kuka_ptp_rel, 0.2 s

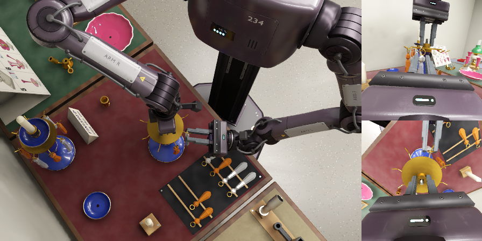R joints 94 31 -117 125 -67 -11 -123, 322 -103 231, 0 -1 -100, 83 56 0, 25. L joints 4 34 -77 80 28 55 -150, 305 -29 182, 40 -86 31, -91 -42 0, 17. Torso joints 917. Base. Camera 656 92 1387, -30 -13 -95, -44 90 2

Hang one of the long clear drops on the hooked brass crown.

R: GRIP(0.0)
L: GRIP(36.4)
